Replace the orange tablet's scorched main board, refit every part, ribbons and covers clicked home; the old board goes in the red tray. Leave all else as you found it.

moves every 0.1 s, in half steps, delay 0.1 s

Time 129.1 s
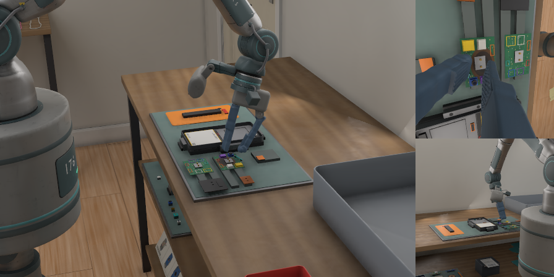C523 R508664623468592477405471513020e470529621

R506510503495510511500
R500512498
hold
R498500498500500498500
hold
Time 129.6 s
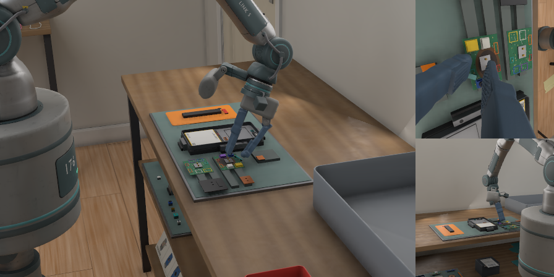C523 R509667624460589476409465521020e474538622

R498498500
hold
hold
R498488498500504498506
R500480498500512496500
R502482498501528494500
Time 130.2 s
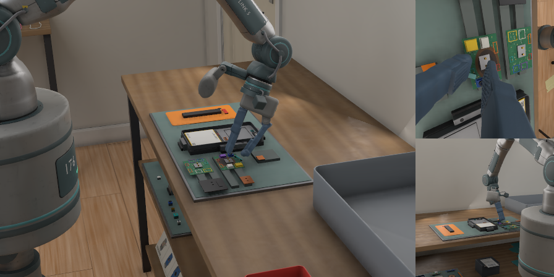C523 R509666624461589476409466523021e474537622

R502492500501544490500
R502496498502558486500
R504496499500568482500
R506496499498570482500
R506498501496570483500
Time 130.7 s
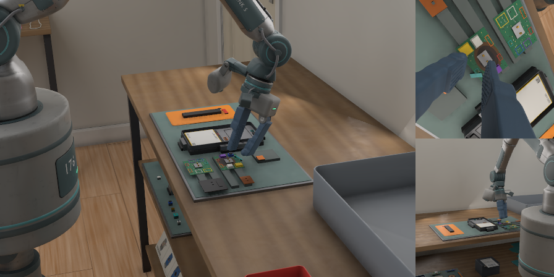C523 R510664624465594495428477565026e473531616

R504498500492570485500
R504496499490570485500
R506496501490570485500
R506498501488568486500
R504498499485568490500
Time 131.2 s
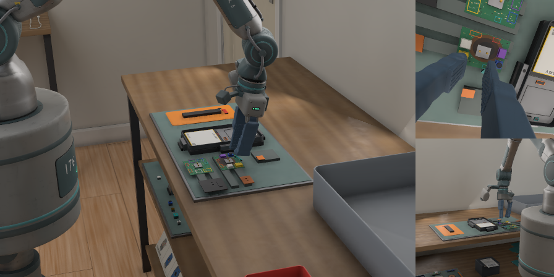C523 R512664625479598505476490596026e469525611

R504498499485568492500
R506496501485568492500
R506496501483568494500
R504498500482568498500
R504498499482568502500
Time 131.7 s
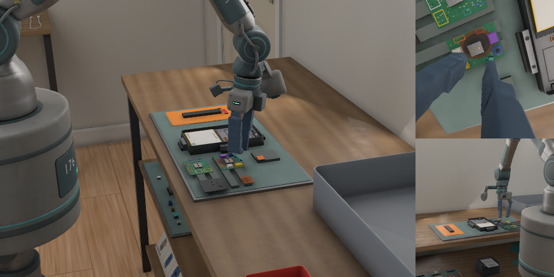C523 R514664625488599501539504592026e467522613

R506498499483568504500
R506496501483566504500
R504498500485564506500
R504502500487560508500
R504512499489546507500
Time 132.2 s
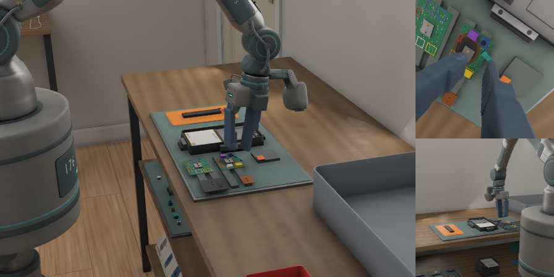C523 R516664625481598494588520544026e469526616

R500524498493530505500
R498524498498516502500
R498520498
hold
hold
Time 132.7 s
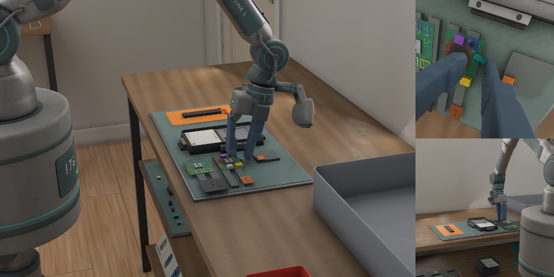C523 R517670625477597494594524525026e473533616

hold
hold
R500502498
R500506498
R498508498
hold
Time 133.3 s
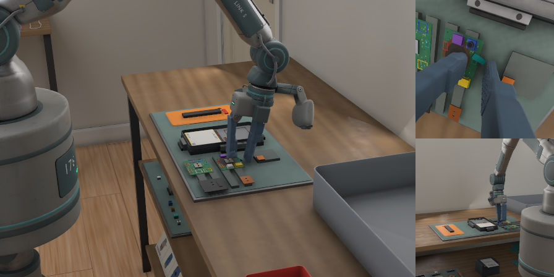C523 R517671625477597494594524525026e474534616

R496500500
hold
R494500501
R492500503
R491500505
R491500505
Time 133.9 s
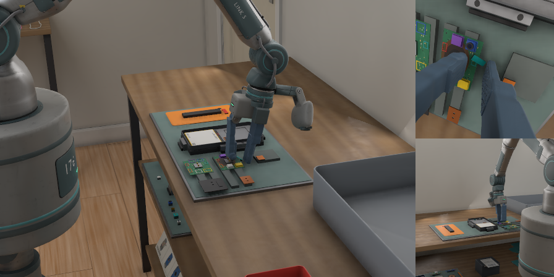C523 R516672625477597494594524525026e474534617

hold
hold
hold
R496498500
R496498501
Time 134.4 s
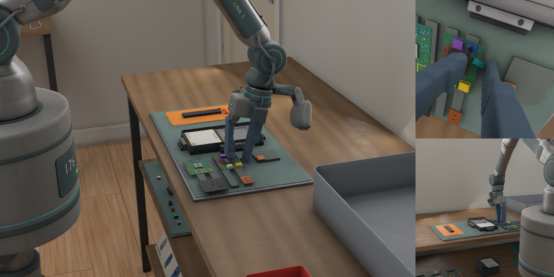C523 R516672626477597494594524525026e473534617

hold
R496498501
R496498501
R496498501
hold
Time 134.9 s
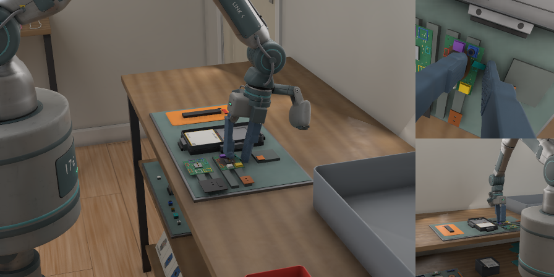C523 R515672627477597494594524525026e473533617

hold
R498498500
hold
hold
hold
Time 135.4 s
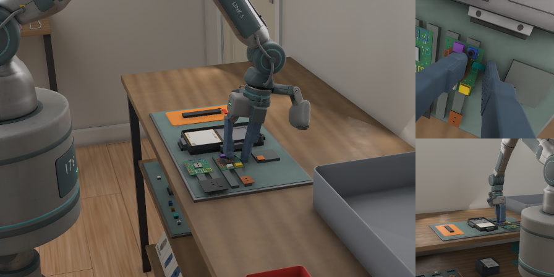C523 R515672627477597494594524525026e473533618

hold
R498498500
hold
hold
R498498500
hold
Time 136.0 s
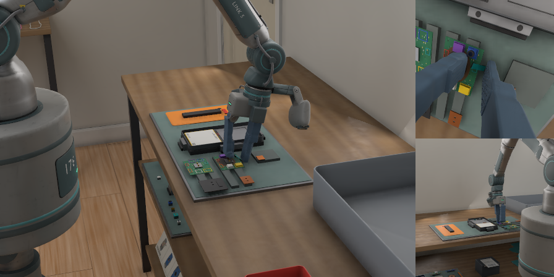C523 R515672627477597494594524525026e473533618

R499498496496508500496
R500498488491524495500
R502498486491528495500
R501498488
R499498494
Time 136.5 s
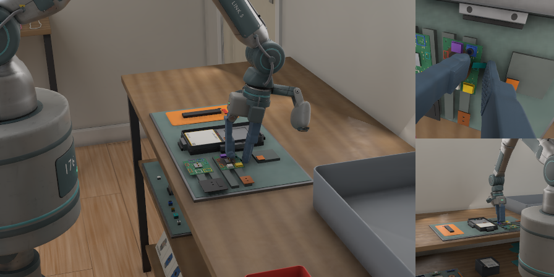C523 R516672625478597492597523510022e473533618

hold
R496498498500500498494
hold
hold
hold
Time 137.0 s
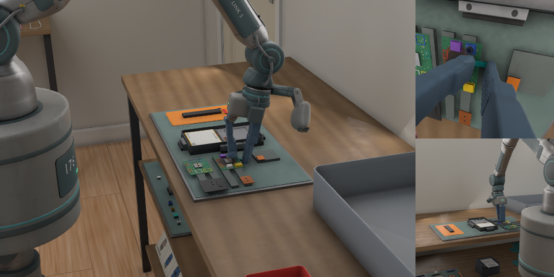C523 R515672625479597492597522509016e473533617

hold
hold
R498498500500500496500
R498496500503500490500
R498496500504500486500
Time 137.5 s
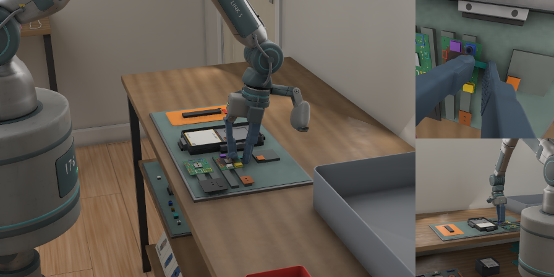C523 R515672625481598492598520510016e473532617

R498496500504500482500
R498496500504500482500
R496494498504500482500
hold
hold
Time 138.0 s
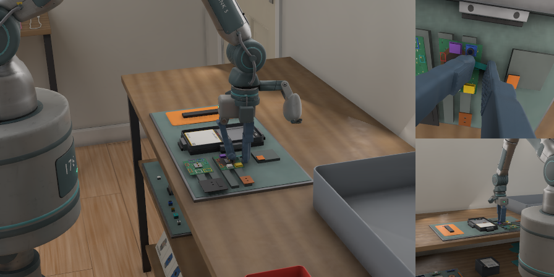C523 R515671625496600496599505510016e469526616

hold
hold
hold
R498494500
R500494500500500500504
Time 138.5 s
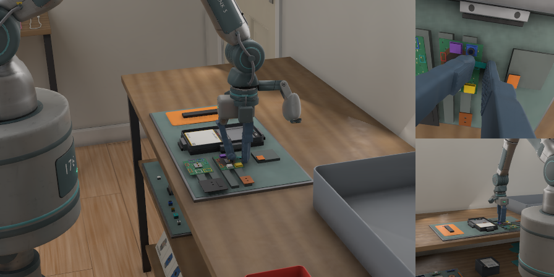C523 R515671625496600496599505510016e469526616

R500494498494500499500
R499494496488500499500
R499492496482502496500
R499492496479502491500
R499494494477502491500
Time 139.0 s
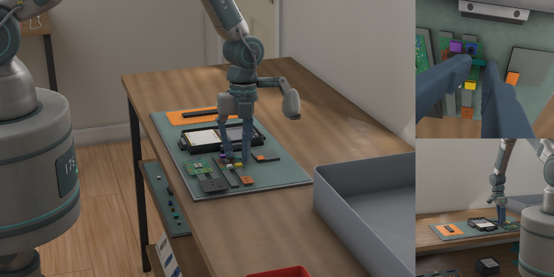C523 R516670625498599486600503509020e468526619

R499494494477504491500
R499496496481504494500
R499496496484502496500
R499496496490500497500
hold
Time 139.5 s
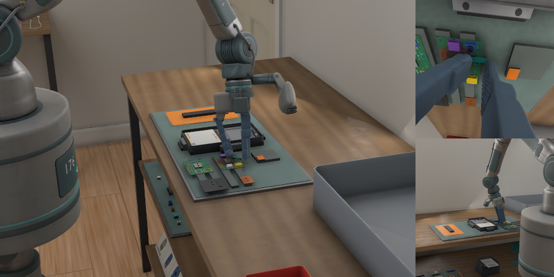C523 R516669624503595469600499506020e467527626

hold
hold
R498498500
R498498500504496500500
R496500500508492499500
R496502500508492499500
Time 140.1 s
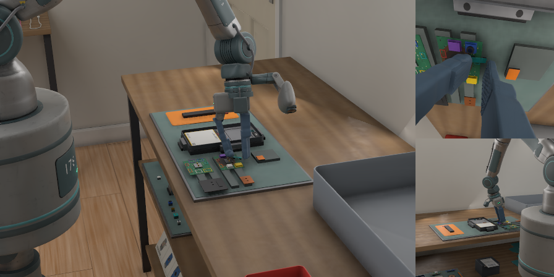C523 R516670624504595470600498509020e466527627

R498502500506496501500
R498502500
hold
hold
hold
R498500498
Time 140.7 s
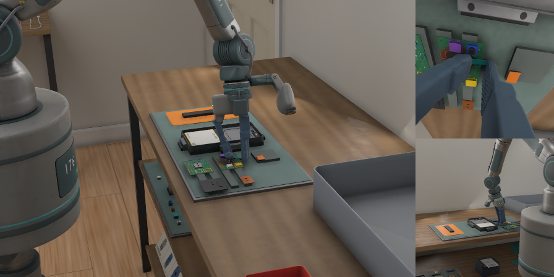C523 R515671624505596473599498511020e467526625

R498500498500500500496
hold
hold
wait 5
R498498500
R498496500
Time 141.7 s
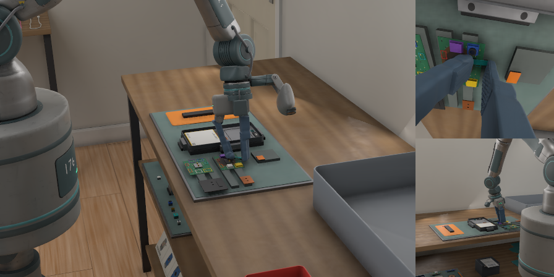C523 R515671624504596473599498511018e467526625

R498492500
R498490498
R498488498
R498486498
R499486496
